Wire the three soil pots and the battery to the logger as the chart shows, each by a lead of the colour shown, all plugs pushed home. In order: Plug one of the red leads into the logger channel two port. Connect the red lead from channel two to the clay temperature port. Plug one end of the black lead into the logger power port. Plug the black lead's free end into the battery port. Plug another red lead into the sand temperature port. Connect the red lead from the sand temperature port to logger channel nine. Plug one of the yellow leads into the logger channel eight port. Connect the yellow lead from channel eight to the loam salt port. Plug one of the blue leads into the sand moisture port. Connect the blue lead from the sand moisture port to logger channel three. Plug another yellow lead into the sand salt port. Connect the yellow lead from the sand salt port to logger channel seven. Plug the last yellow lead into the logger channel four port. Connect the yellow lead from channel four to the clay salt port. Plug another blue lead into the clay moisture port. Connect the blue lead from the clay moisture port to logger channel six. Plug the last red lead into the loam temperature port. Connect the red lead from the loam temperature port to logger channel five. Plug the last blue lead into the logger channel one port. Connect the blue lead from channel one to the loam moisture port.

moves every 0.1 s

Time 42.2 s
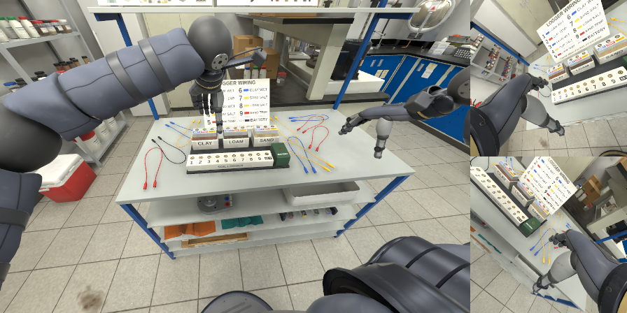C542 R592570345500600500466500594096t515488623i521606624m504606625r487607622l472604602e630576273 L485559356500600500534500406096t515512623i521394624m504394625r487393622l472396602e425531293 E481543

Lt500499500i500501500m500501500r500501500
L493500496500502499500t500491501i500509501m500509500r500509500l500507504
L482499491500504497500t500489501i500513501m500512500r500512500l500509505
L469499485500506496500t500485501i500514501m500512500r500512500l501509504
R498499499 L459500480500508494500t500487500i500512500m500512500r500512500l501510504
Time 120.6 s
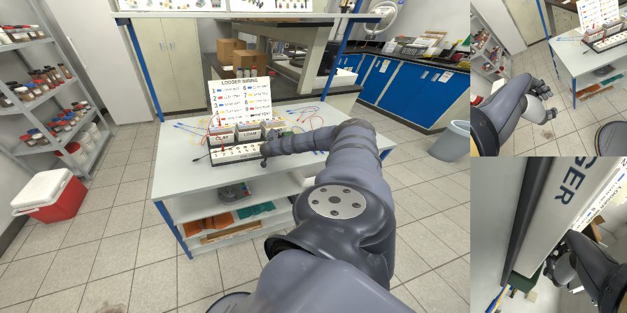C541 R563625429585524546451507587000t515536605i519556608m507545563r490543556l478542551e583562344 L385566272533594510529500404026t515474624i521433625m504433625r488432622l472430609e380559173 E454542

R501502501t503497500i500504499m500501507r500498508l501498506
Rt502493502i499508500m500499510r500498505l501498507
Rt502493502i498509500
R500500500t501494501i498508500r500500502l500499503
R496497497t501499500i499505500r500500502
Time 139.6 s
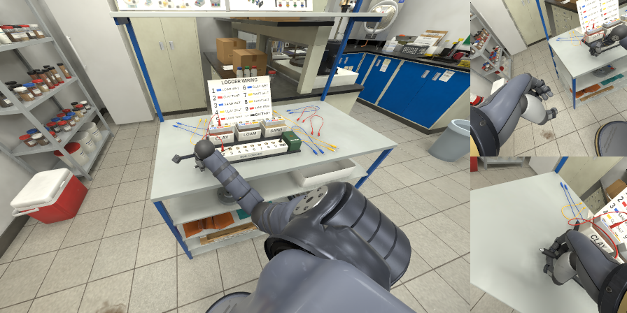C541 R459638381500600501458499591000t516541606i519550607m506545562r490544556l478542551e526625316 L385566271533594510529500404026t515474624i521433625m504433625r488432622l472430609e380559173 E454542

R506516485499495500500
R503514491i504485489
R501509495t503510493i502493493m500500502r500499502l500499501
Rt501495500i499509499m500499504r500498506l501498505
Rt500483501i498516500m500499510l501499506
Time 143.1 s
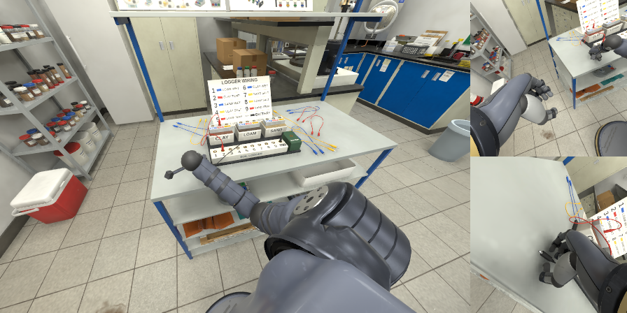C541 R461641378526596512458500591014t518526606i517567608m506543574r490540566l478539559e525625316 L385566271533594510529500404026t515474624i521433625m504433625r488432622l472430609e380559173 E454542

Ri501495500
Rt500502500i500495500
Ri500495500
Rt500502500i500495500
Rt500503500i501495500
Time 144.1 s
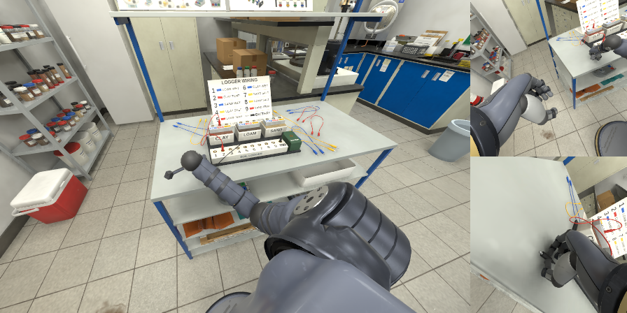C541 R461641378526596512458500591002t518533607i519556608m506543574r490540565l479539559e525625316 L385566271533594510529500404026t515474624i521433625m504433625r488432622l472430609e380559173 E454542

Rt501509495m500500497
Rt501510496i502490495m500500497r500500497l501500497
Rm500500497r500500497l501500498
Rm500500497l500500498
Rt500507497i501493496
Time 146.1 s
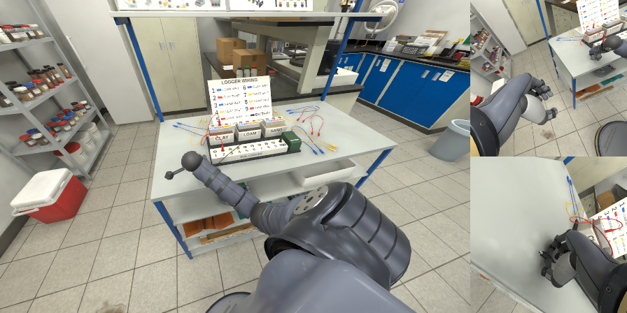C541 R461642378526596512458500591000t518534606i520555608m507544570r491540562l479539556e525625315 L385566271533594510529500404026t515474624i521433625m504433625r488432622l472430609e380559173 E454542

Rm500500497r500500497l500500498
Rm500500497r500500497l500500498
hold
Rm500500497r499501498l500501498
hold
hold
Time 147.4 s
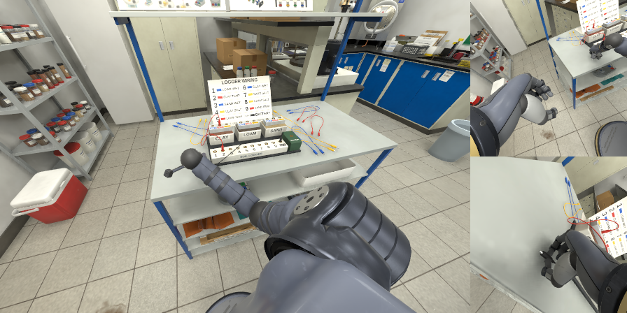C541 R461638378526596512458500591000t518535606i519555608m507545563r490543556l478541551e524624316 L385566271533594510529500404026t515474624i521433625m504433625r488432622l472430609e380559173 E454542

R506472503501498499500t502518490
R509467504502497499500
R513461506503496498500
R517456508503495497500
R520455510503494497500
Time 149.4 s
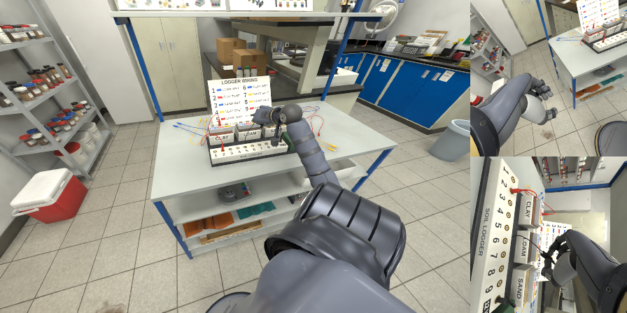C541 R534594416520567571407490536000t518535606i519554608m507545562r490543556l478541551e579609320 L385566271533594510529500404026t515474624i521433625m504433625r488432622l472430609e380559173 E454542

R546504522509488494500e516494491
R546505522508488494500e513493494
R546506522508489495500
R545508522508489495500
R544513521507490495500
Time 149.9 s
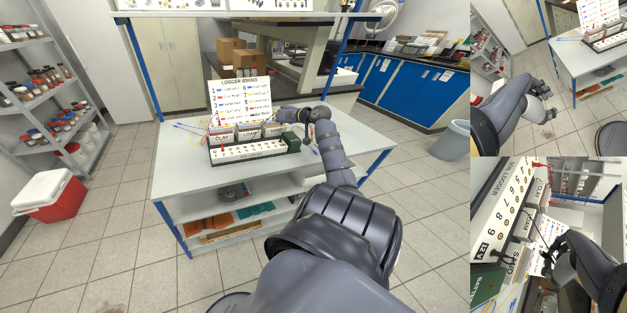C541 R559597430508554584401495513000t518535606i519554608m507545562r490543556l478541551e586604318 L385566271533594510529500404026t515474624i521433625m504433625r488432622l472430609e380559173 E454542

R542516520506491496500
R534517517504494497500i504481486
R525516513503496497500
R516511508502498498500
R509506504501499499500
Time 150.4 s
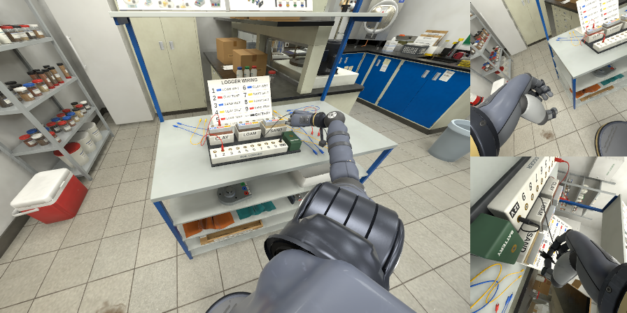C541 R575605438501547588400499502000t518535606i519554608m507545562r490543556l478541551e586600323 L385566271533594510529500404026t515474624i521433625m504433625r488432622l472430609e380559172 E454542

R504503501
R501501500
hold
hold
R500505499504500497500
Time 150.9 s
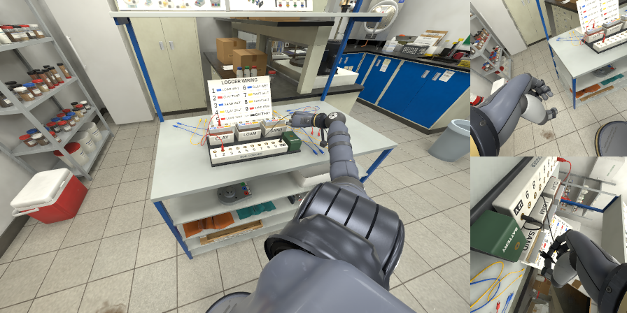C541 R577606439501546589400501501000t518535606i519554608m507545562r490543556l478541551e585600324 L385567271533594510529500404026t515474624i521433625m504433625r488432622l472430609e380559173 E454542

R500511499508499495500
R501516498511499494500
R501517498513499493500
R500516498511499494500
R500512499508499496500
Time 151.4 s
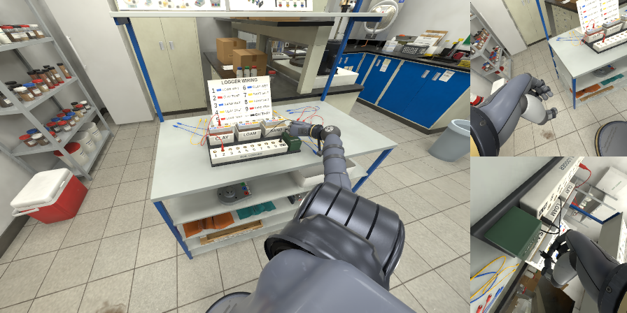C541 R577613438503528596401511500000t518535606i519554608m507545562r490543556l478541551e581608319 L385566271533594510529500404026t515474624i521433625m504433625r488432622l472430609e380559173 E454542

R500506500505500498500t501517491
R500502500
hold
hold
R500503499
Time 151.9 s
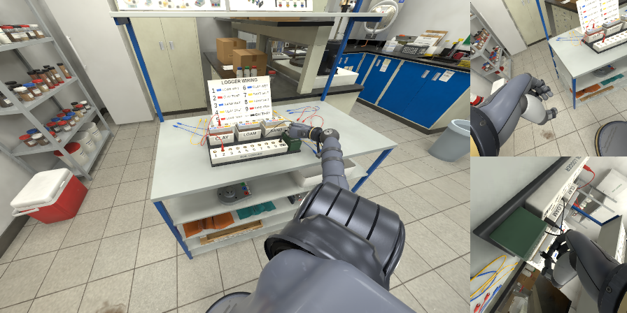C541 R577615438504524597401513501000t518535606i519554608m507545562r490543556l478541551e580610318 L385566271533594510529500404026t515474624i521433625m504433625r488432622l472430609e380559173 E454542

R500506499499499499500
R500506500t502519489i504481487
R500504500500500500500
R500504500
R500503500
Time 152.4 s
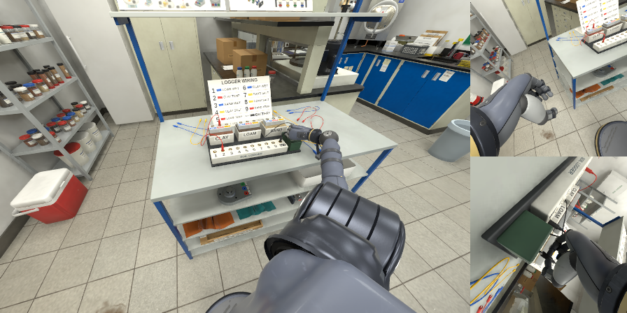C541 R577618438503524597401513500000t517535606i519554609m507545562r490543556l478541551e580610318 L385567271533594510529500404026t515474624i521433625m504433625r488432622l472430609e380559173 E454542

R500503500
R500504499
R500504497
R501504496
R501505496
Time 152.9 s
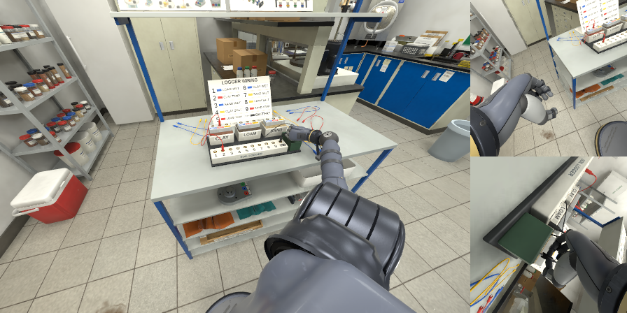C541 R577618437504524597401513500000t515535606i519554609m507545562r490543556l478541551e580611317 L385567271533594510529500404026t515474624i521433625m504433625r488432622l472430609e380559173 E454542

R500504497
R500504498
hold
hold
R501505499
R502506499
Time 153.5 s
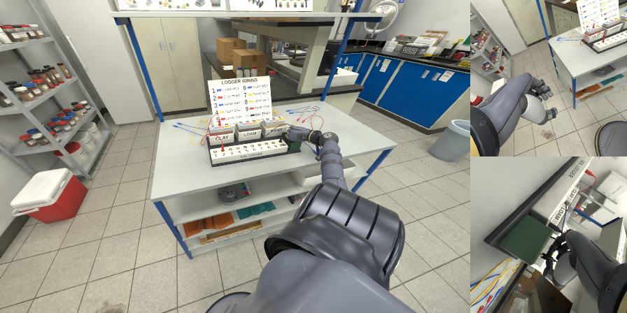C541 R577618437503524597401513500000t514535606i519554609m507545562r490543556l478541551e580611317 L385567271533594510529500404026t515474624i521433625m504433625r488432622l472430609e380559173 E454542

R502508499
R502510499
R501510500
R501509500
R500508501
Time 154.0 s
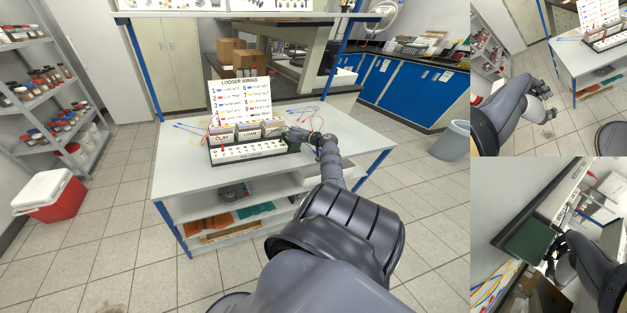C541 R577620437504524597401513500000t511536605i519554609m507545562r490543556l478541551e579612317 L385567272533594510529500404026t515474624i521433625m504433625r488432622l472430609e380559173 E454542

R500507501
R502507500
R503507499
R503507498
R502508497
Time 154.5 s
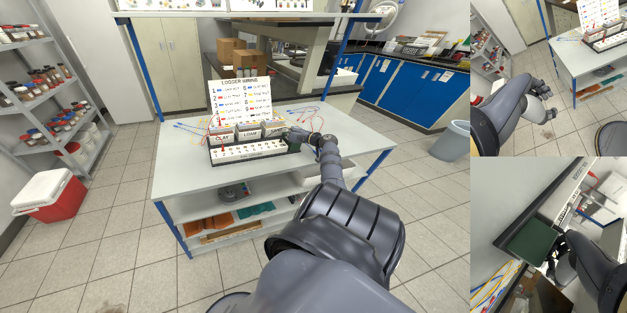C541 R578621437504524597401513500000t509536605i519554609m507545562r490543556l478541551e579612317 L385567272533594510529500404026t515474624i521433625m504433625r488432622l472430609e380559173 E454542

R500508497
R499507499t512517491
R499507501
R500507501
Rt514518490
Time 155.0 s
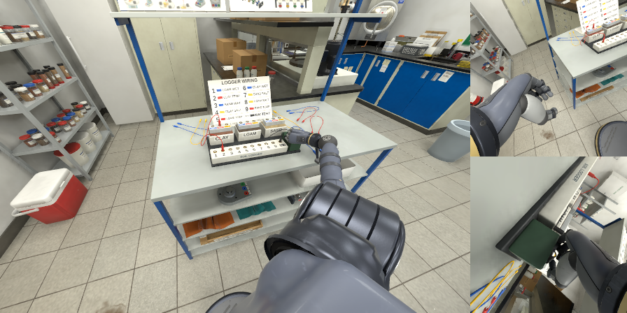C541 R577622437504524597401513500000t508537605i519553609m507545562r490543556l478541551e579612317 L385567272533594510529500404026t515474624i521433625m504433625r488432622l472430609e380559173 E454542

hold
hold
R500507503
R499507504
R498507502
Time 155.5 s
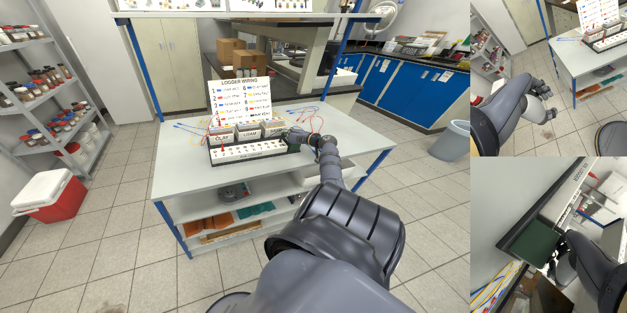C541 R577622437504524597401513500000t508537604i519553609m507545562r490543556l478541551e579612317 L385567272533594510529500404026t515474624i521433625m504433625r488432622l472430609e380559173 E454542

R497507500
R498508499
R500508498t516518490
R501508497
R503508498
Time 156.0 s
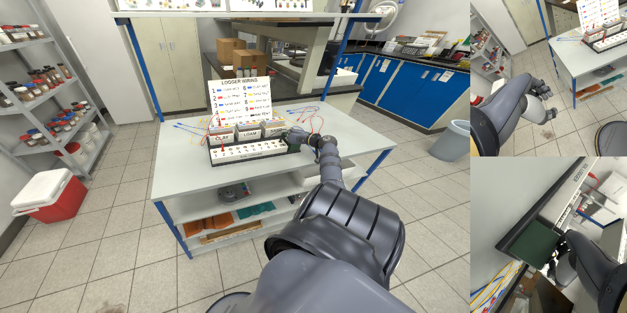C541 R577622436504524597401513500000t508537605i519553609m507545562r490543556l478541551e579613316 L385567272533594510529500404026t515474624i521433625m504433625r488432622l472430609e380559173 E454542

R504508500
R504509502
R503509503
R501509504
R500509504 L502499503
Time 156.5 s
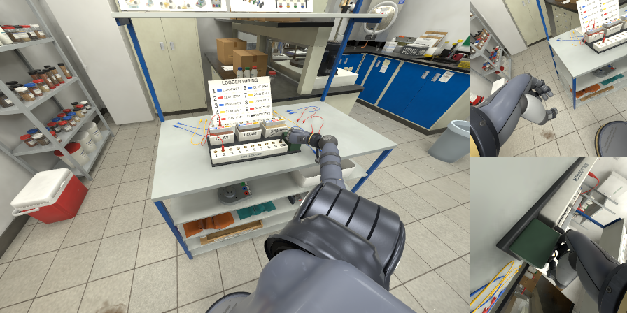C541 R578622437504524597401513500000t508537605i519553609m507545562r490543556l478541551e579612318 L385567272533594510529500404026t515474624i521433625m504433625r488432622l472430609e380559174 E454542

R498509503t517519489i504484488
R499509501 L501500503
R500508500
hold
R501508500
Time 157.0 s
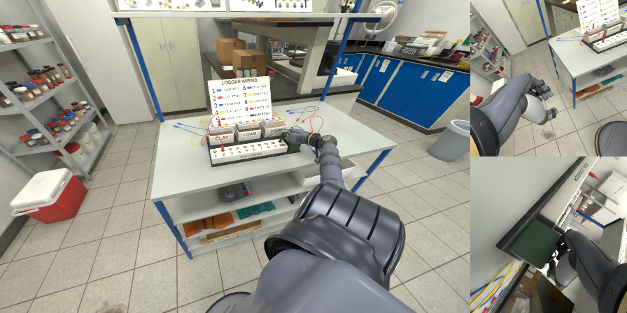C541 R577622437504524597401514500000t508537604i519553609m507545562r490543556l478541551e579612317 L385566272533594510529500404026t515474624i521433625m504433625r488432622l472430609e380559173 E454542

hold
hold
R500507500t508510496i502491495
R500506500t501500500i500499500
R500504501t500498500i500501500
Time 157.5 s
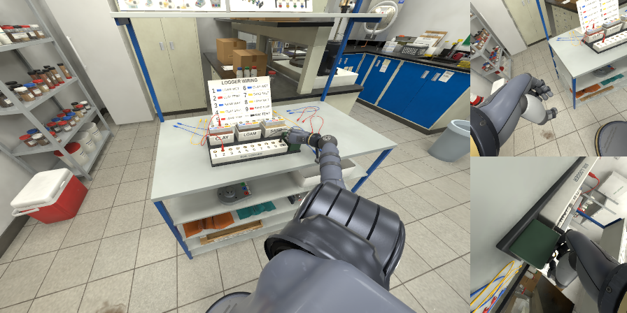C541 R577622437504524597401514500000t506537605i519553609m507545562r490543556l478541551e579612317 L385566272533594510529500404026t515474624i521433625m504433625r488432622l472430609e380559173 E454542

Rt501497500i500503500
Rt502496499i500504499
Rt504494500i499510499m500499503r500499502l500499502
R499503500t507494501i499511499m500499506r500500504l500499504
Rt510495502i499510500r500499503l500499503
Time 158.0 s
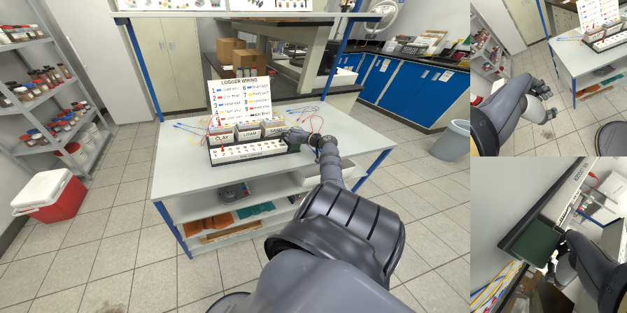C541 R577622437503524597401513500009t510529605i518560607m507544565r490542558l478541553e578612317 L385566271533594510529500404026t515474624i521433625m504433625r488432622l472430609e380559173 E454542

Rt507500501i499506500m500500506r500498506l501498503
R499502500t505502501m499500506r500498505l501498503
R499500500t505503500r500499505
R499498500i500500501m500499503
R499497500t504503500i500497501r500500502l500500502
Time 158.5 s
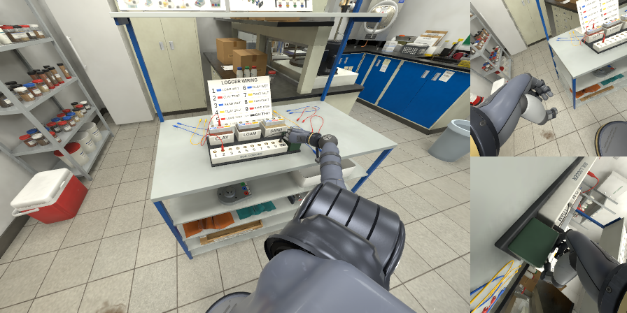C541 R577622437503524597401513500012t516528607i517566607m506544573r490540565l479538557e579612317 L385566272533594510529500404026t515474624i521433625m504433625r488432622l472430609e380559173 E454542

R498495500t504503499i501496500m500500501
R499494500
R500494501t500501500l500501501
R500496501t498501500i500499500
R499498500t497501500
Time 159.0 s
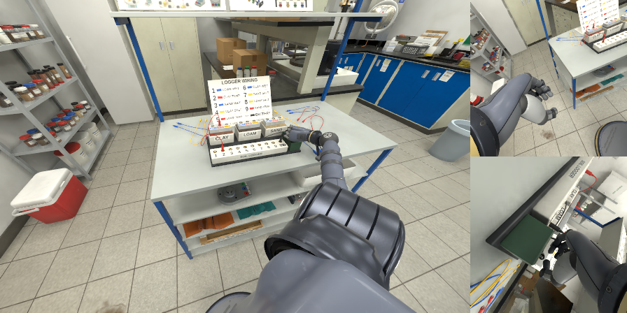C541 R577619437503524597401513500007t519531606i518563608m506544574r490540566l478539560e579611317 L385566271533594510529500404026t515474624i521433625m504433625r488432622l472430609e380559173 E454542

hold
Rt499502500i500497500
Rt500504500i500495500
Ri500495500
Rt500503500i501495500
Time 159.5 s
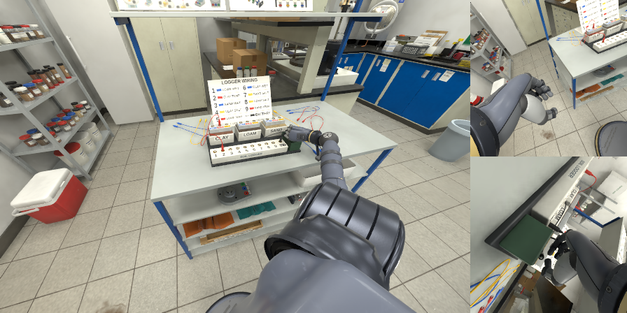C541 R577619437503524597401513500000t518536606i518558608m506544574r490540566l478539560e579612316 L385566271533594510529500404026t515474624i521433625m504433625r488432622l472430609e380559173 E454542

Ri501495500
Rt500502500i501495500
Rt500497500i501495499
Ri501495499
Ri500495499
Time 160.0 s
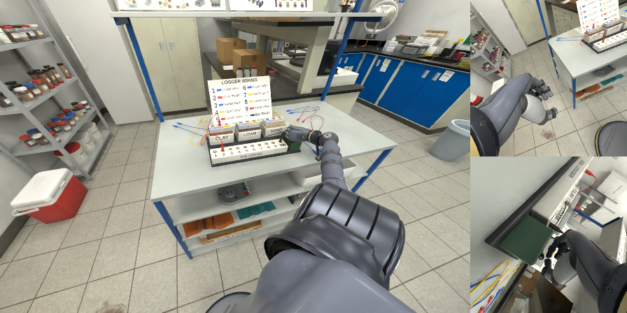C541 R577619437503524597401513500000t518535606i520551608m506544574r490540566l478539560e579612316 L385566271533594510529500404026t515474624i521433625m504433625r488432622l472430609e380559173 E454542

Rt500501500i499500500
Rt501508497i501495497m500500498r500500498l501500498
Rt501515493i502490493m500500497r500500497l501500497
Rt502519489i503485488m500500497
Rt501514492i501489492m500500497r500500497l501500497
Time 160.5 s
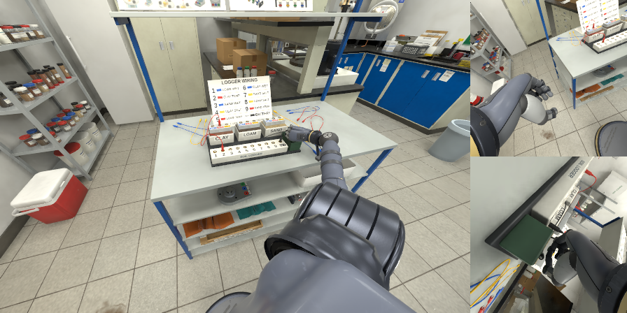C541 R577619437503524597401513500000t517539605i520548606m506544571r490540563l479539557e579612316 L385566271533594510529500404026t515474624i521433625m504433625r488432622l472430609e380559173 E454542

Rt501509496i501494496m500500497r500500497
Rt501504498i501499498m500500497r500500497l500500498
Rt501500500i500502500m500500497r500500497l500500498
Ri500502500
R500499500t500497500i499504501m501500500r499500500
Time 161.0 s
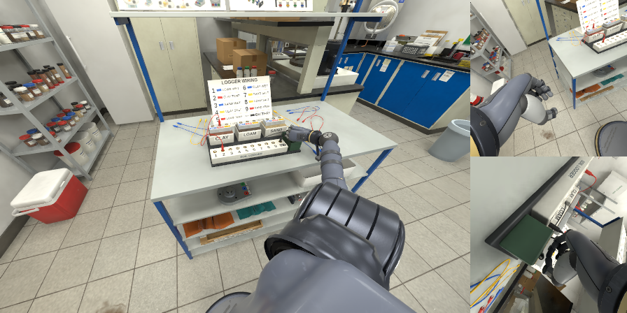C541 R577619437503524597401513500000t518538605i520551607m506544567r491540559l479539554e579612316 L385566271533594510529500404026t515474624i521433625m504433625r488432622l472430609e380559173 E454542

R500498500t500492502i499512501m500500504r500500502l500500503
Rt499489500i498517501m500500506r500501505
R500499499t500489501i498514500m500500506
R500494495m500500504r500501503l500500502
R500488490t500497500i499503500r500500502l500500502
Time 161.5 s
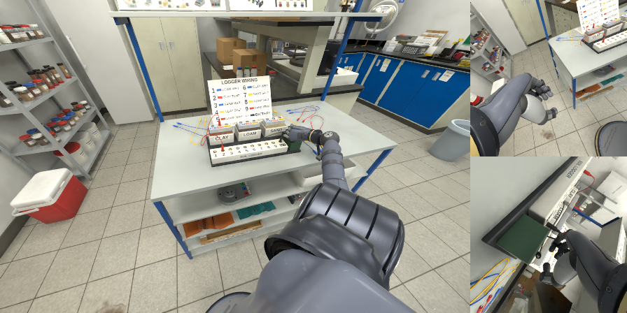C541 R577617435504524597401513500016t517525607i518568608m506544574r490541564l479539558e580612315 L385566271533594510529500404026t515474624i521433625m504433625r488432622l472430609e380559172 E454542

R500480489i499501500
R500473490t500501500i500499500r500499501l500500502
R499474494i500499500
R499479498
R500485501
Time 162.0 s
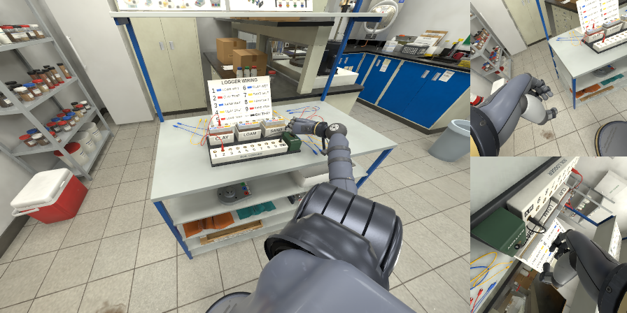C541 R577604432504524597401513500015t517526606i517568608m506544574r491540566l478539560e584610313 L385566271533594510529500404026t515474624i521433625m504433625r488432622l472430609e380559173 E454542

R500491501
R500495500
hold
hold
hold
R491496494497501502500
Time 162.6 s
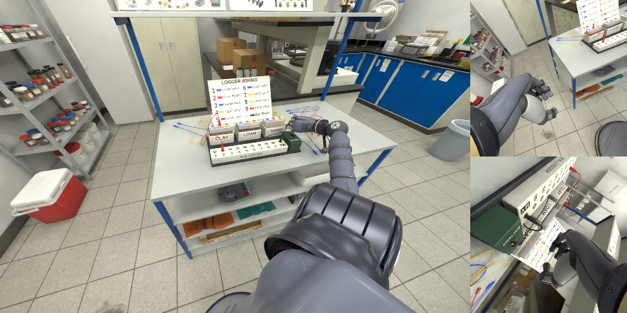C541 R577602432504524597401513500015t517526606i517568608m506544574r491540566l478539560e584609314 L385566271533594510529500404026t515474624i521433625m504433625r488432622l472430609e380559173 E454542

R480491488492503504500
R472487483488505505500
R467484479486506506500
R465483478486506507500
R465484479485506508500
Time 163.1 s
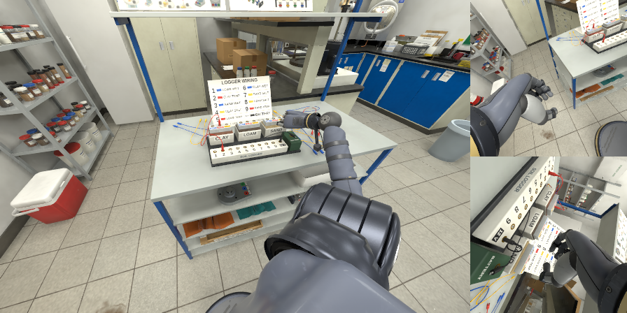C541 R562596422509545589400504508015t517526606i517568608m506544574r491540566l478539560e587609311 L385566271533594510529500404026t515474624i521433625m504433625r488432622l472430609e380559173 E454542

R466484480485507508500
R468485481485507507500
R470486483485506507500
R472487484485506508500
R474488485485506508500
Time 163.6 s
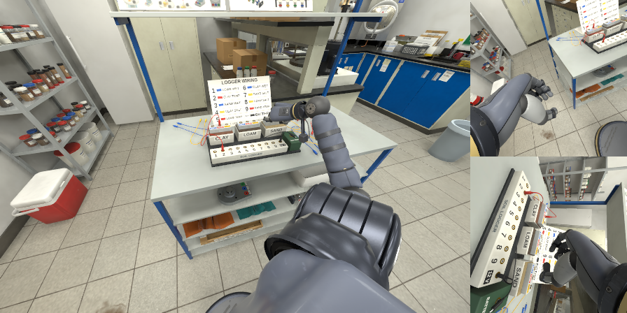C541 R546589412511567573402496519015t517526606i517568608m506544574r491540566l478539560e588603318 L385566271533594510529500404026t515474624i521433625m504433625r488432622l472430609e380559173 E454542

R475489485485506508500
R476490486485506507500
R477490487485506507500
R478490488485506508500
R479491488485506508500
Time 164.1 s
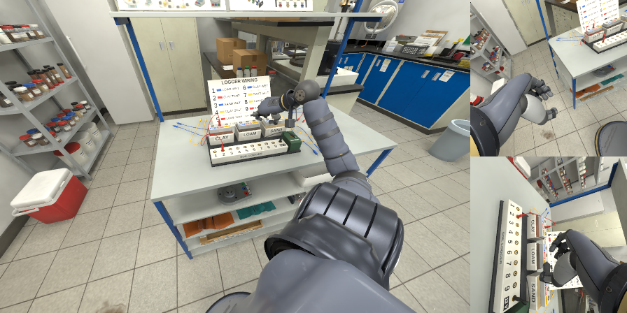C541 R531584402507588547407489535015t517526606i517568608m506544574r491540566l478539560e587594327 L385566271533594510529500404026t515474624i521433625m504433625r488432622l472430609e380559173 E454542

R480492489485507507500
R480492489485507507500
R480492489485506508500
R480492489485506508500
R479492487485506507500e501481509
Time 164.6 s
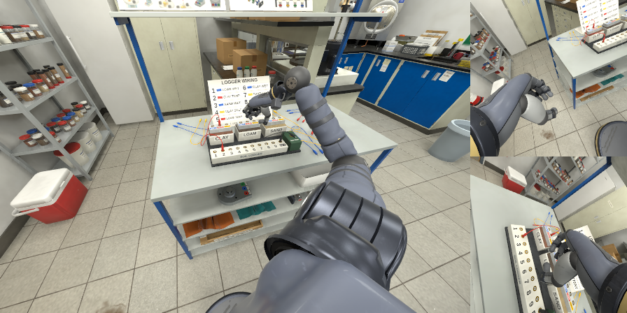C541 R519580394499598519414489549015t517526606i517568608m506544574r491540566l478539560e586585334 L385566271533594510529500404026t515474624i521433625m504433625r488432622l472430609e380559173 E454542

R477492486486506507500
R474491485486507507500
R470491483485507507500
R466490480486506508500
R463490478488505507500
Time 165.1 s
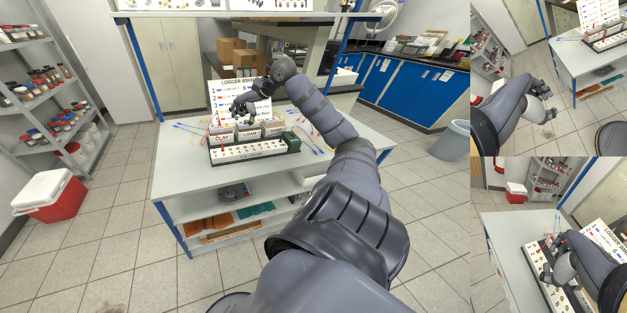C541 R503575384487599492422494562015t517526606i517568608m506544574r491540566l478539560e586572339 L385567271533594510529500404026t515474624i521433625m504433625r488432622l472430609e380559173 E454542

R468491479491504505500
R475493483494503504500e500476504
R477494486495502503500e489499509
R473493484496501503500e473520516
R464492479496501503500e462526520
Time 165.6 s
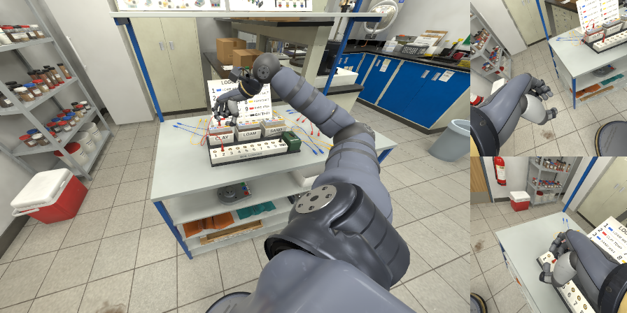C541 R487571373480596480425498566015t517526606i517568608m506544574r491540566l478539560e581566344 L385566271533594510529500404026t515474624i521433625m504433625r488432622l472430609e379559173 E454542

R462491477496502502500
R468491479497501501500
R477493484498501501500
R486496490
R493498495499500501500
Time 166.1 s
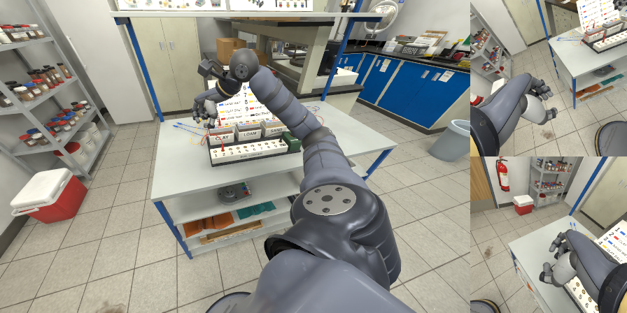C541 R472567363477594476427500568015t517526606i517568608m506544574r491540566l478539560e564572351 L385566272533594510529500404026t515474624i521433625m504433625r488432622l472430609e380559173 E454542

hold
hold
hold
hold
Lt500503501i500495501m500502498r500501500
R500500500 Lt499514503i498483503m500514488r500510495l501504499
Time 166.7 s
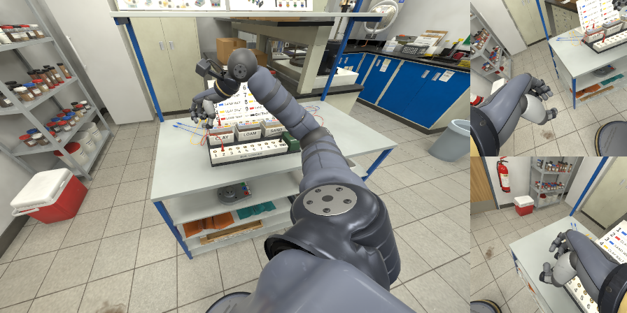C541 R472567363477594475427500568015t517526606i517568608m506544574r491540566l478539560e563573351 L385566271533594510529500404028t515476624i521430626m504435624r488433622l472430609e380559173 E454542

Lt500526502i496472501m501521471r501523478l505521490
Lt500531499i495472498m502519460r502527458l507531471
Lt501525496i496478496m502509467r504516453l505524457
Lm501502479r502504471l502509463
Lr500499487
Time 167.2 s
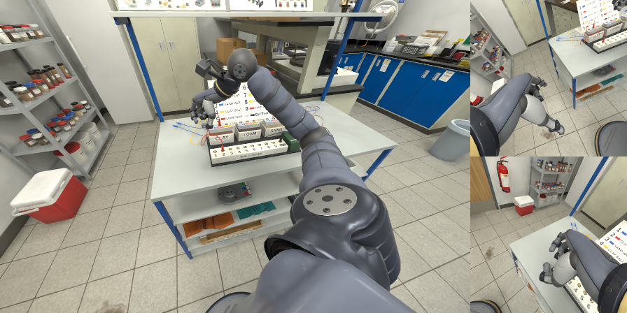C541 R471567363477594475427500568015t517526606i517568608m506544574r491540566l478539560e563573351 L385566271533594510529500404070t515511623i515395624m506456577r491460570l478462563e380559173 E454542

Lm500500496r499499496l501500495
Ll501499498
Lm500500499
Lr500500499 B500500496
B500500489
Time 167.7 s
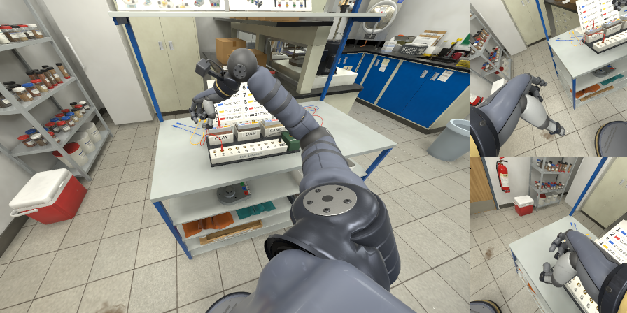C541 R471567363477594475427500568015t517526606i517568608m506544574r491540566l478539560e563573351 L385566271533594510529500404072t515512623i515394624m506456574r490460566l479461560e380559173 E454542

B500500481
B500500473
L501500501 B500500465
L501500501 B500500457
R502500500 B500500450
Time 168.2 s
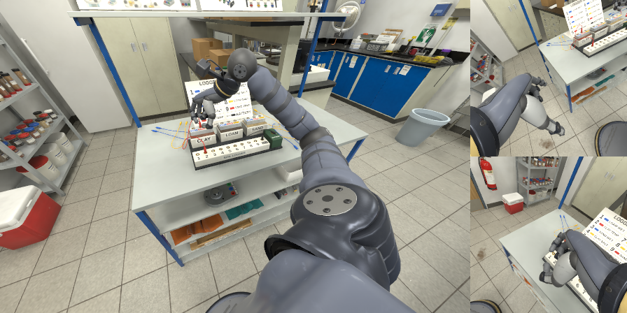C541 R472567363477594475427500568015t517526606i517568608m506544574r491540566l478539560e561573352 L385566272533594510529500404072t515512623i515394624m506456574r490460566l479461559e381559170 E454542

B500500445
B500500439
B500500434
R501500501500501500500 L501500501 B500500429
B500500426
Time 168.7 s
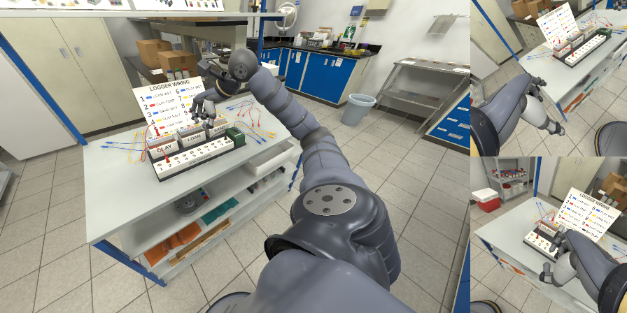C541 R472567363476594475428500569015t517526606i517568608m506544574r491540566l478539560e560572353 L386567272533594510529500404072t515512623i515394624m506456574r490460566l479461559e381559169 E454542

B500500423
B500500421
B500500420
B500500419
L500499500 B500500420
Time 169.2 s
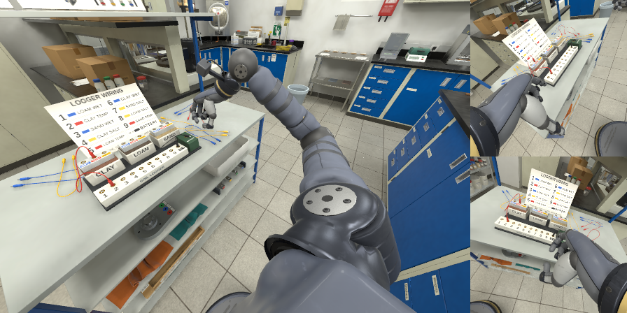C541 R472567363476594475428500569015t517526606i517568608m506544574r491540566l478539560e564572351 L386566272533594510529500404072t515512623i515394624m506456574r490460566l479461559e380559173 E454542

B500500421
B500500423
R500499499 B500500426
B500500430
L500500499 B500500435
